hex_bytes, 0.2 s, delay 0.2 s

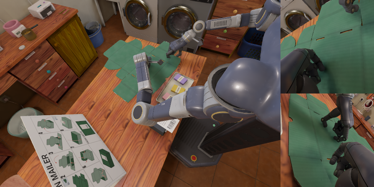R 157 712 679, -20 98 -6, -93 -21 -30, 30, tips 15 15 108, 16 78 108, 6 44 74, -10 40 66, -22 39 60. L -16 731 605, -1 100 -1, -17 -1 -99, 30, tips 16 -15 107, 16 -77 107, 6 -43 74, -10 -40 66, -21 -39 60. Base. Camera 1550, -9 87 49, 99 10 0

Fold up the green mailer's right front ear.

8488A475B800800800B09800800800800800800800800800800800800800800800800800800800800800A91800800800800800800800800800800800800800800800800800800
